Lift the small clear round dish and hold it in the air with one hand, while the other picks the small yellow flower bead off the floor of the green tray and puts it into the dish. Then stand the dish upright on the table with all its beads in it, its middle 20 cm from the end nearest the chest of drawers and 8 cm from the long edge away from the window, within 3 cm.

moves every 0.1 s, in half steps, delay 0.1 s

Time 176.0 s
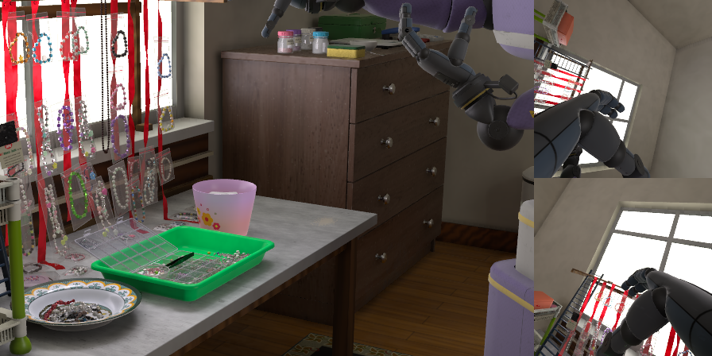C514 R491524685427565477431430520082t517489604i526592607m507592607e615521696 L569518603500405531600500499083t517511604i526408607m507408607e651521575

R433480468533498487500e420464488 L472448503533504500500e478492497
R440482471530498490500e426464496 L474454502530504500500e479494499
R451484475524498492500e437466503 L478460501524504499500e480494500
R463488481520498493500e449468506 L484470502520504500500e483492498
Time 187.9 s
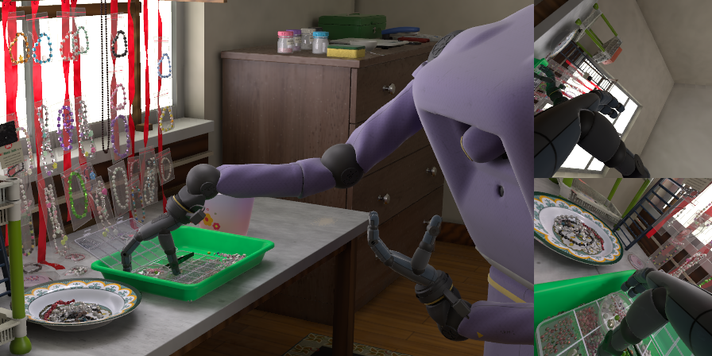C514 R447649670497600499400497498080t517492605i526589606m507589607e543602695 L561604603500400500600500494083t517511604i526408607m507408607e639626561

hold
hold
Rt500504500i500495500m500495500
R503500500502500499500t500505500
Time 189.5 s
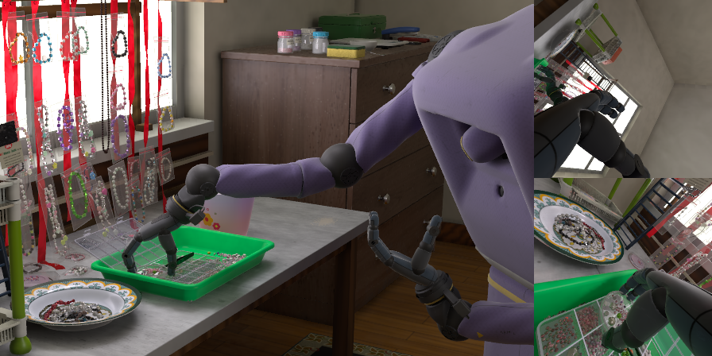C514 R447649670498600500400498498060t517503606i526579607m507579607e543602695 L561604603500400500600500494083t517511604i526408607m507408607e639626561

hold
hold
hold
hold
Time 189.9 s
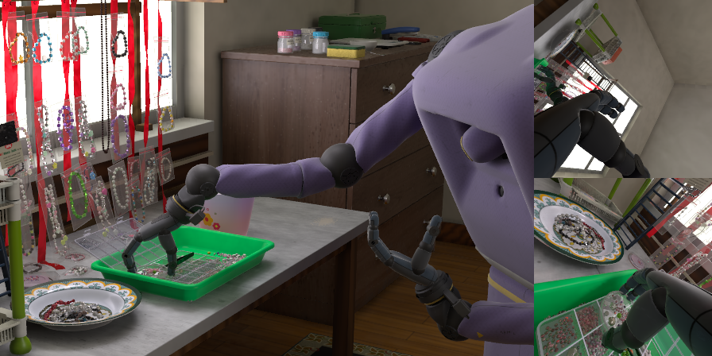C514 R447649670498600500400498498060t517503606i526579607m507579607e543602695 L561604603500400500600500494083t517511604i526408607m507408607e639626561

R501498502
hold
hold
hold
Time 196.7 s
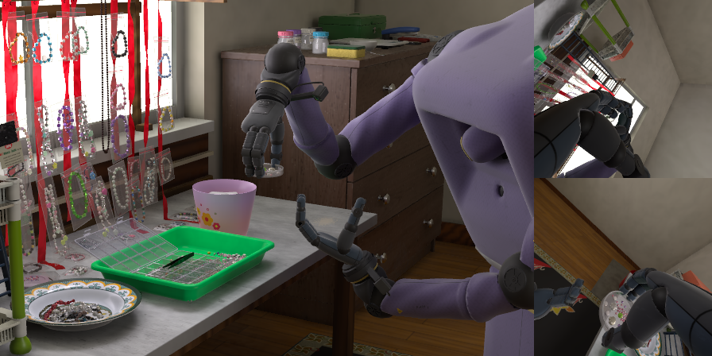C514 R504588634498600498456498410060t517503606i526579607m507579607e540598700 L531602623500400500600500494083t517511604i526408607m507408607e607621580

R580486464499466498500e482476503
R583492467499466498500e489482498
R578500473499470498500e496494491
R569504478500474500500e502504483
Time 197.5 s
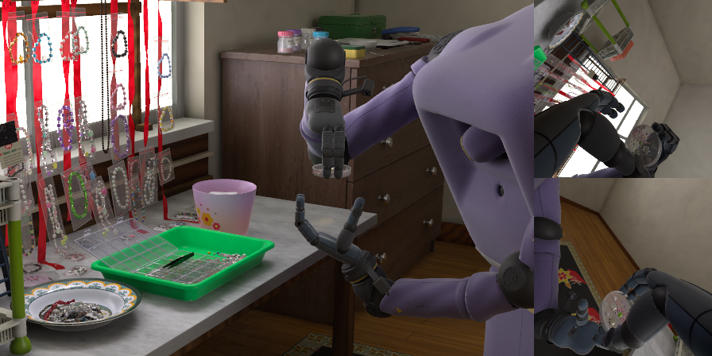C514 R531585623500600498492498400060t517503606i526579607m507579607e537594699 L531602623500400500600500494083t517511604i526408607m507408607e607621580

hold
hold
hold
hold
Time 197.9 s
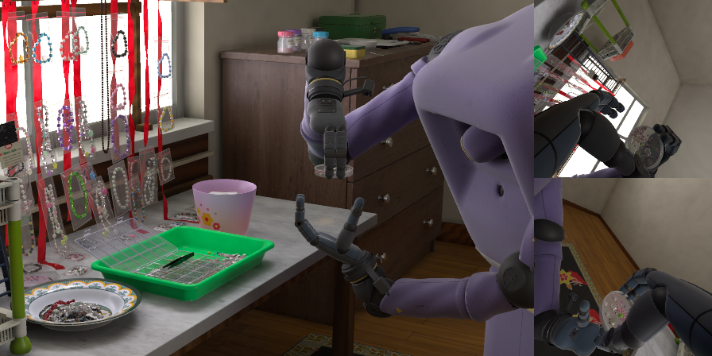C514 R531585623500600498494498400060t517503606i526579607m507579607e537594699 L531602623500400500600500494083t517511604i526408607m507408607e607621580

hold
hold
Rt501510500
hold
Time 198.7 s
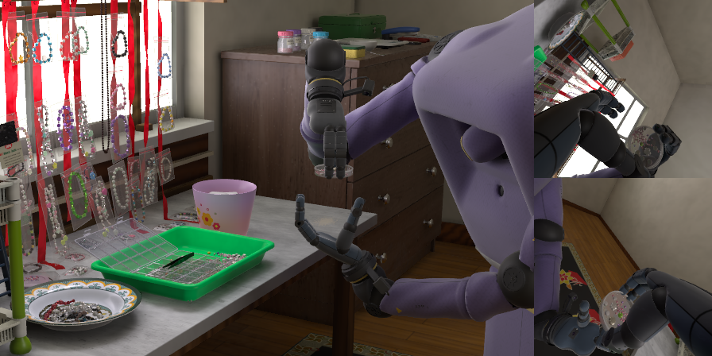C514 R531585623500600498494498400060t517503606i526579607m507579607e537594699 L531602623500400500600500494083t517511604i526408607m507408607e607621580

hold
hold
hold
hold
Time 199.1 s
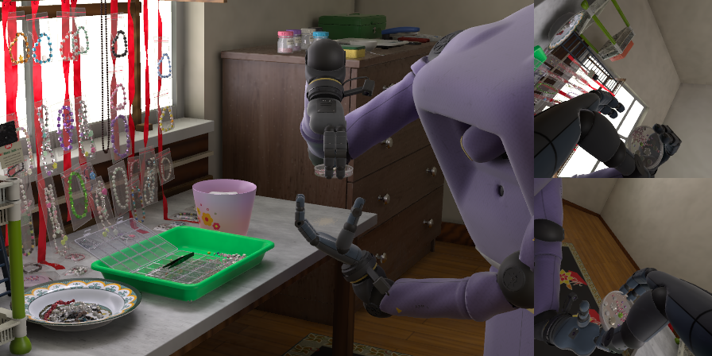C514 R531585623500600498494498400060t517503606i526579607m507579607e537594699 L531602623500400500600500494083t517511604i526408607m507408607e607621580

hold
hold
hold
L504492499501500502500t500499500
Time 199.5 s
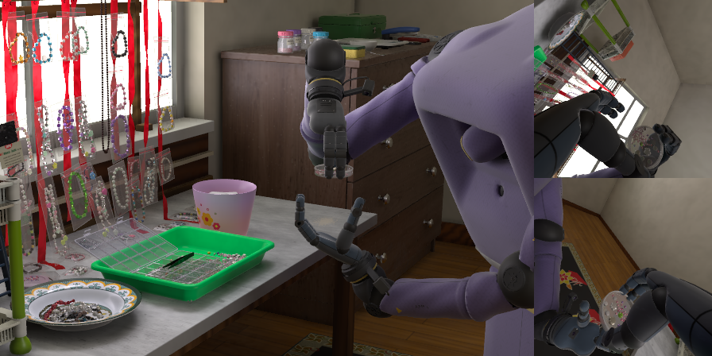C514 R531585623500600498494498400060t517503606i526579607m507579607e537594699 L531602623500400500600500494083t517511604i526408607m507408607e607621580

L504482499t500495501i500503500m500502500e493500485
L506474498t500501500i500501500m500501500e491498474
L506468498t500500501i500502500m500502500e490496470
L507462500t500501500e488494474
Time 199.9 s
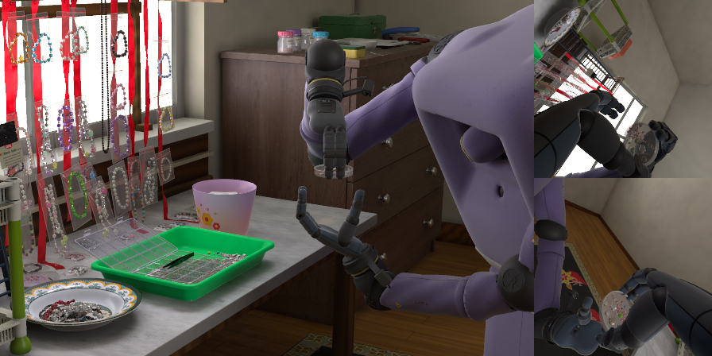C514 R531585623500600498494498400060t517503606i526579607m507579607e537595699 L532598623500400500600500494083t517509605i526410607m507410607e606621577

L503464500
L503472500
L502482499
L502490499
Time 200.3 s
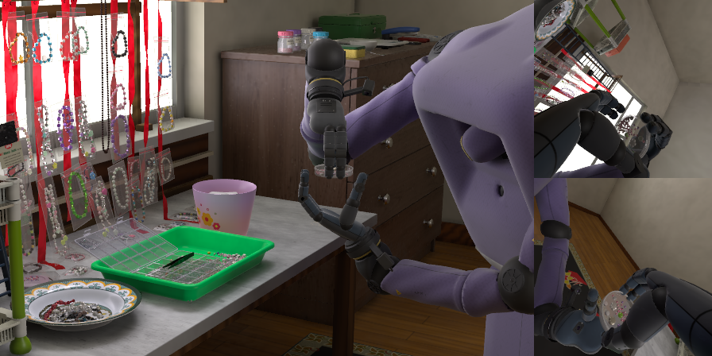C514 R531585623500600498494498400060t517503606i526579607m507579607e537594699 L533591623500400500600500494083t517509605i526410607m507410607e605620573

hold
hold
Lt500495501i500505500m500505500
hold
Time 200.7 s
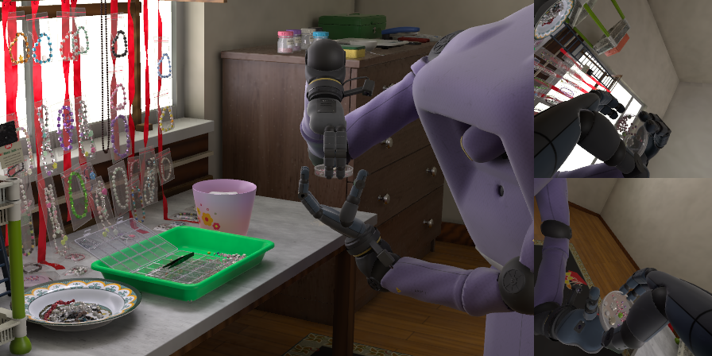C514 R531585623500600498494498400060t517503606i526579607m507579607e537594699 L532590623500400500600500494083t517509605i526410607m507410607e605620573

Lt500494500i500505500m500505500
Lt500496500i500505500m500505500
Lt500496500i500505500m500505500
Lt500495500i500505500m500505500
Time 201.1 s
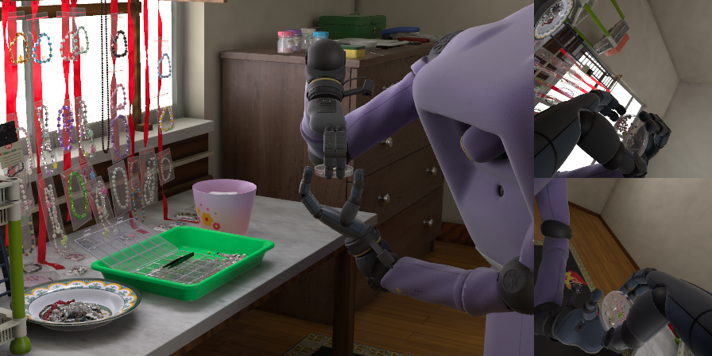C514 R531585623500600498494498400060t517503606i526579607m507579607e537594699 L532590623500400500600500494069t517502606i526417607m507417607e605620573

Li500505500m500505500
Lt500496500i500505500m500505500
Lt500501500i500505500m500501500
Lt500496500i500502500
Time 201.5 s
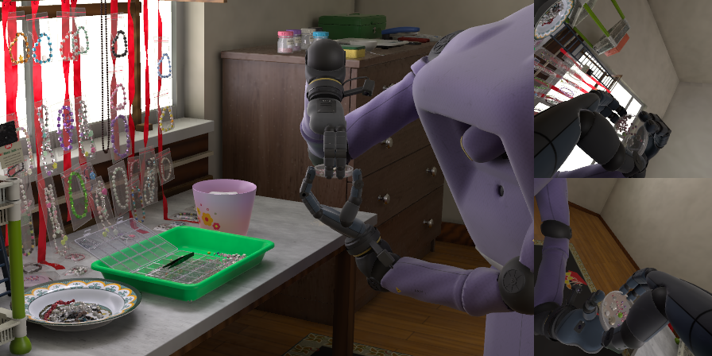C514 R531585623500600498494498400060t517503606i526579607m507579607e537594699 L532590623500400500600500494062t517499606i526421607m507421607e605620573

Lt500492501i500504500m500502500
Lt500488501i500506500m500503500
Li500507500
Lt500489500m500504500
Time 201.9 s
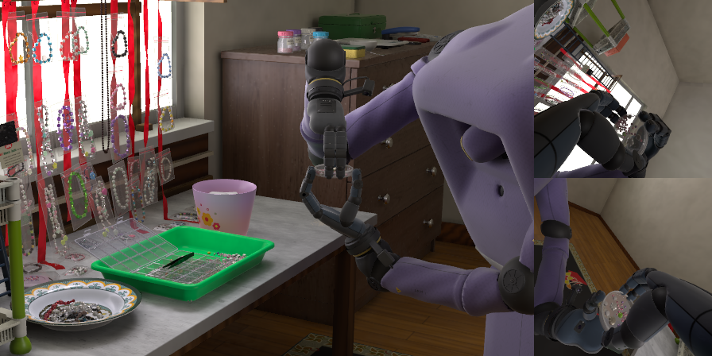C514 R531585623500600498494498400060t517503606i526579607m507579607e537594699 L532590623500400500600500494061t517498606i526421607m507421607e605620573

Rt499510500 Li500508500
hold
hold
hold
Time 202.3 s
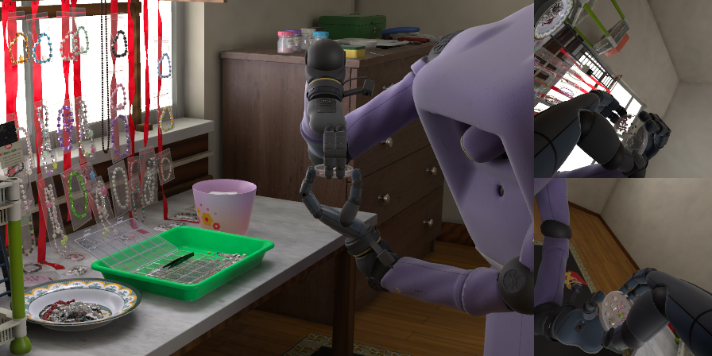C514 R531585623500600498494498400060t517503606i526579607m507579607e537594699 L532590623500400500600500494060t517497606i526422607m507422607e605620573

hold
hold
hold
hold
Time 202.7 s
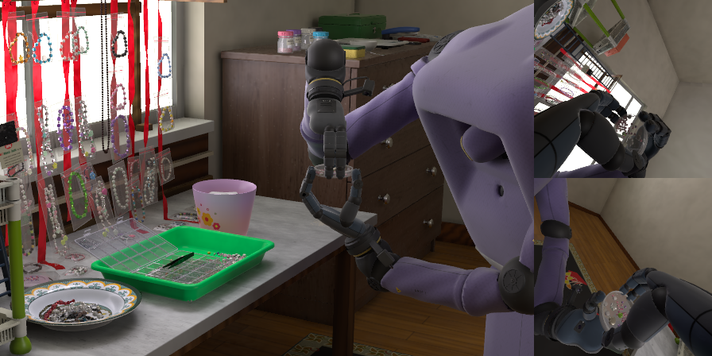C514 R531585623500600498494498400060t517503606i526579607m507579607e537594699 L532590623500400500600500494060t517498606i526422607m507422607e605620573

hold
hold
hold
hold
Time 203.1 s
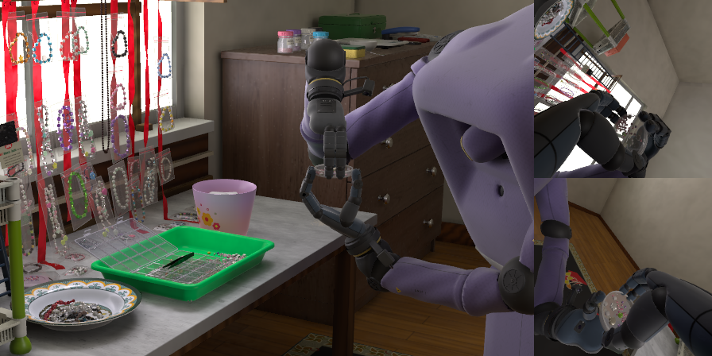C514 R531585623500600498494498400060t517503606i526579607m507579607e537594699 L532590623500400500600500494060t517498606i526422607m507422607e605620573

hold
hold
hold
hold
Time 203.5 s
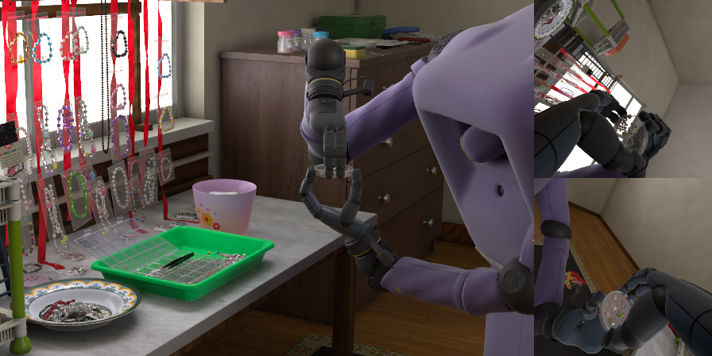C514 R531585623500600498494498400060t517503606i526579607m507579607e537594699 L532590623500400500600500494060t517498606i526422607m507422607e605620573

hold
Rt500505500i500497500m500498500
Rt500499500i500501500m500501500
Rt500498500i500503500m500503500
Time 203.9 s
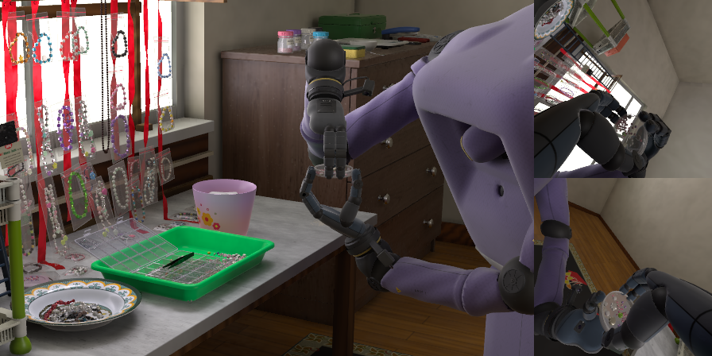C514 R531585623500600498494498400060t517503606i526579607m507579607e537594699 L532590623500400500600500494060t517498606i526422607m507422607e605620573

Rt500496500i500504500m500504500
Rt500491500i500509500m500509500
Ri500506500m500506500
hold
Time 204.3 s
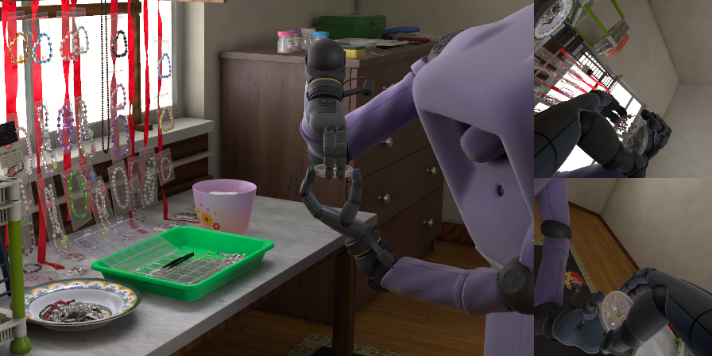C514 R531585623500600498494498400074t517496606i526586607m507586607e537594699 L532590623500400500600500494060t517497606i526422607m507422607e605620573

hold
hold
hold
hold
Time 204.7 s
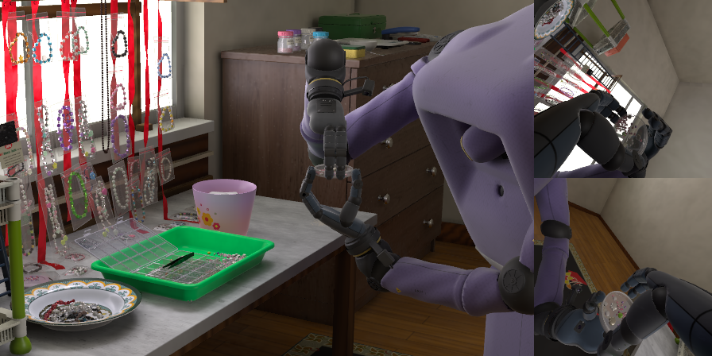C514 R531585623500600498494498400079t517493605i526587607m507587607e537594699 L532590623500400500600500494060t517497606i526422607m507422607e605620573

hold
hold
hold
hold
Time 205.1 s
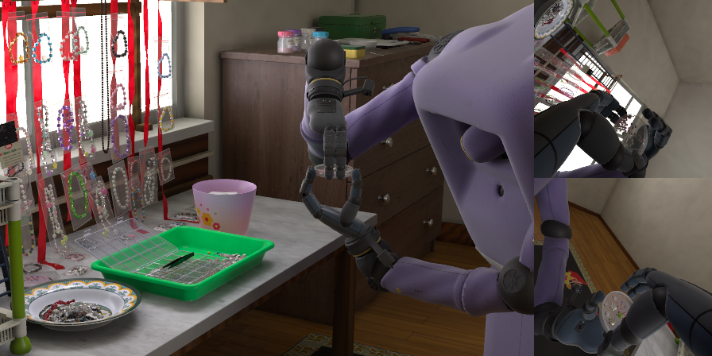C514 R531585623500600498494498400079t517493605i526587607m507587607e537594699 L532590623500400500600500494060t517497606i526422607m507422607e605620573

R502484499503500500500e483478501 Lt502490500
R501466502501502502500e472460506
R495460519495512504500e480468523
R488466540488522504500
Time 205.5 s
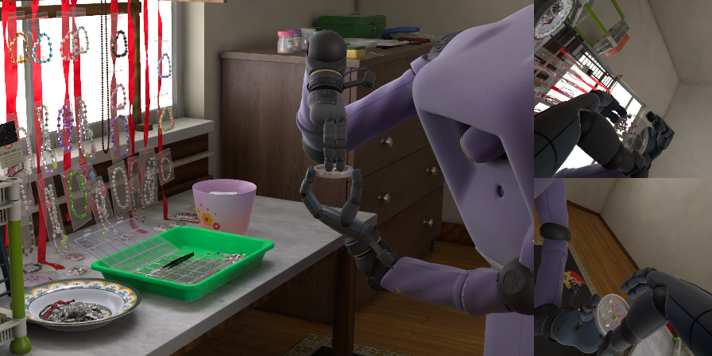C514 R531581623499600498492498400079t517493605i526587607m507587607e534590700 L532590623500400500600500494060t518498606i526422607m507422607e605621573

R482480552484528505500
R481494557484532505500
R479502559484534505500 Lt499490500
R479502559482534506500t500506500i500494500m500494500
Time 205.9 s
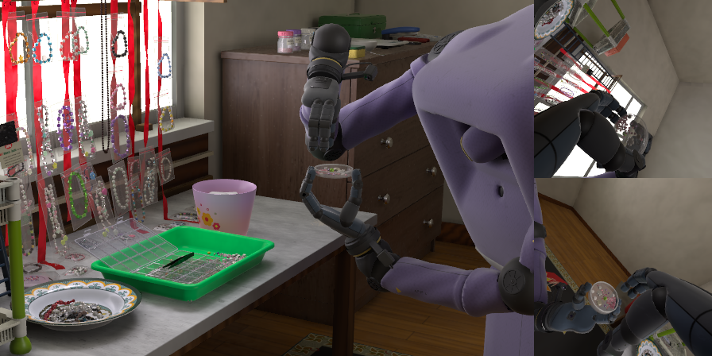C514 R527577635494599487471485405079t517493605i526587607m507587607e536591711 L532590623500400500600500494060t518498606i526422607m507422607e605621573

R478504560483534508500t500513500i500488500m500488500
R475508559485534507500i500488500m500488500
R473516561488536507500t500511500i500488500m500488500
R470522563490536507500t500513500i500488500m500488500e557522555
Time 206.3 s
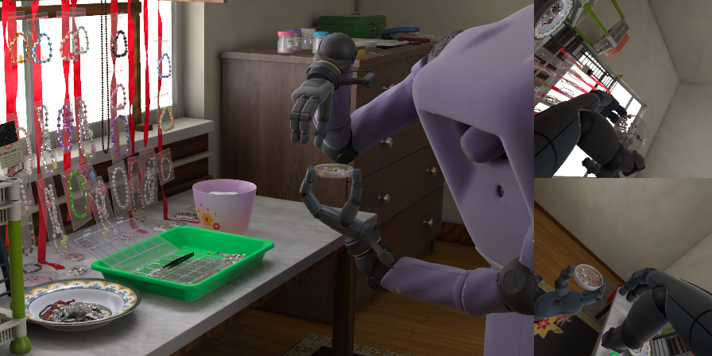C514 R521578647484596477449472418056t517504606i526576607m507576607e545596726 L532590623500400500600500494060t517498606i526422607m507422607e605621572

R466528564493536508500t500514500i500488500m500488500e559522548
R463536564496538508500t500512500i500488500m500488500
R463538564498538507500t500510500i500488500m500488500
R463538566498538507500t500509500i500489500m500489500
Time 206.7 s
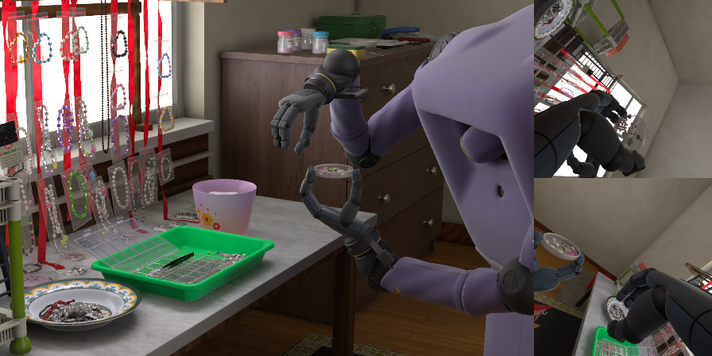C514 R513584662473594478431465437028t517518606i526562607m507562607e558600738 L532590623500400500600500494060t517498606i526422607m507422607e605621573

R461540565498538507500t500508500i500494500m500494500
R461540565498538507500t500504500i500496500m500496500
R461540565498538507500t500503500i500499500m500499500
R460540566498538507500t500503499i500497499m500498499
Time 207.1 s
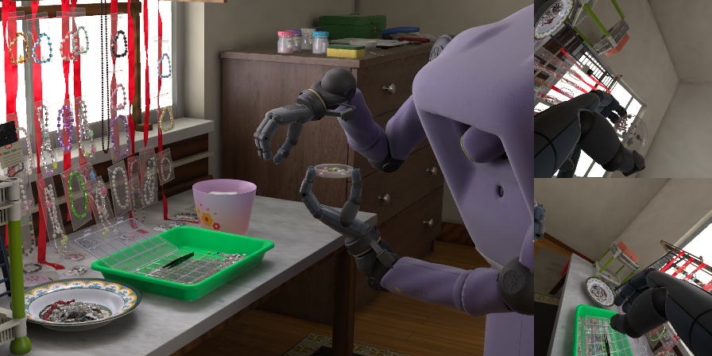C514 R504592676463592485418460459012t517526606i526554607m507554607e572604744 L532590623500400500600500494060t517498606i526422607m507422607e605621573

R461538565498538507500t500501500i500500499m500500499
R461538565499540508500
R460540566499540508500i500501500m500501500
R460540566498538507500
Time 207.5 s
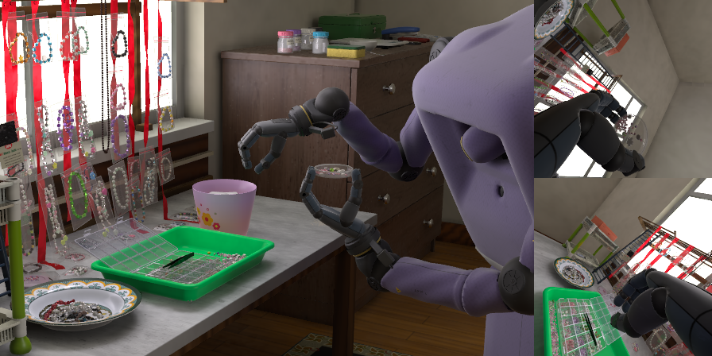C514 R495601691456589495412455485010t517527606i526553606m507553606e582609743 L532590623500400500600500494060t517498606i526422607m507422607e605621573

R460544563497538502500
R459550562498538497500
R457558556494536489500
R459562549494532482500
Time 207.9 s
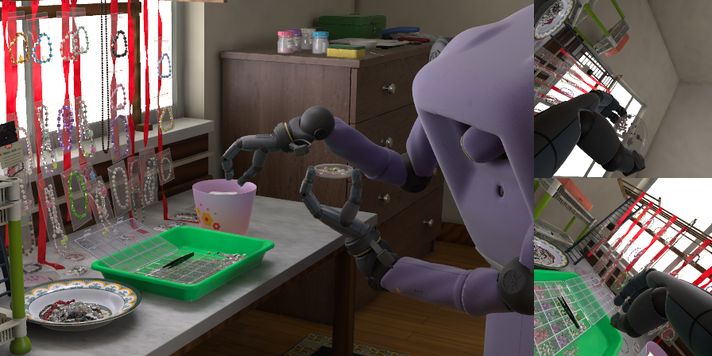C514 R486611705456590505411456511011t517527606i526554606m507554606e586614737 L532590623500400500600500494060t517498606i526422607m507422607e605621573

R464566542493526475500
R468566534491524472500
R469566531490522470500
R470566530490520470500
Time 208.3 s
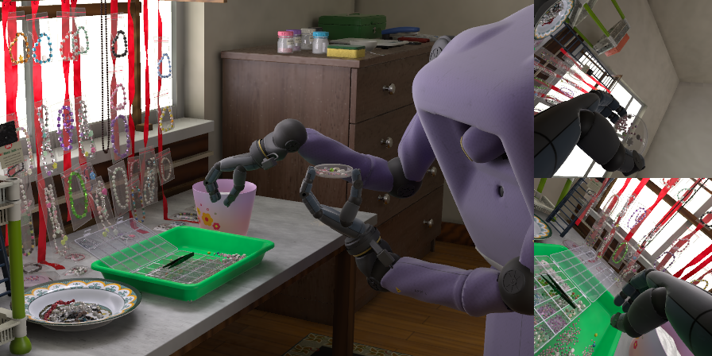C514 R478625714475597506408475531011t517527606i526554606m507554606e579616731 L532590623500400500600500494060t517498606i526422607m507422607e605621573

R473562528492520473500
R475554524493518475500
R480542520494514479500
R485532517495510486500
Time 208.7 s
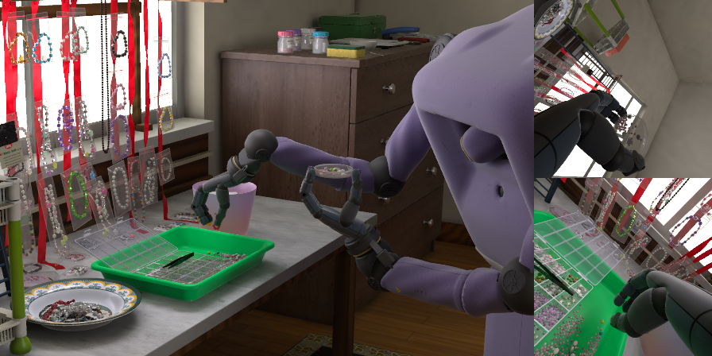C514 R473638720496600501411496545011t517527606i526554606m507554606e569615726 L532590623500400500600500494060t517498606i526422607m507422607e605621573

R493518508
R498504501500502497500
hold
hold
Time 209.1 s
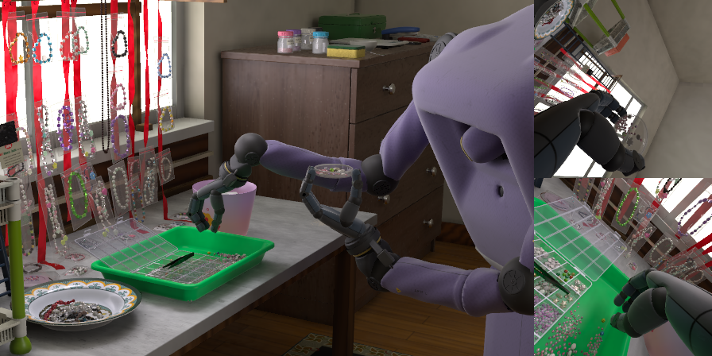C514 R471641721501600500412501548011t517527606i526554606m507554606e566613724 L532590623500400500600500494060t517498606i526422607m507422607e605621573

hold
hold
hold
hold
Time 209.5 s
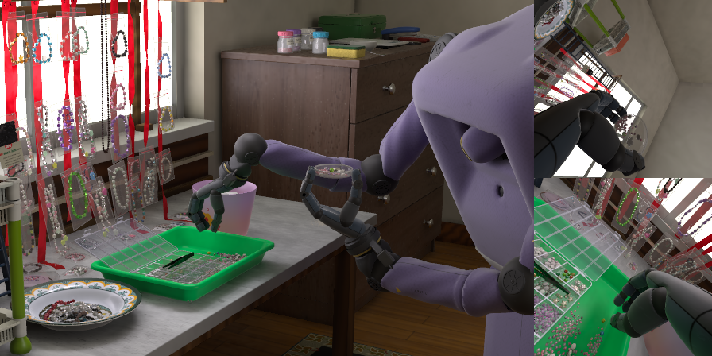C514 R471641721501600500412501548011t517527606i526554606m507554606e565613724 L532590623500400500600500494060t517498606i526422607m507422607e605621573

hold
hold
hold
hold
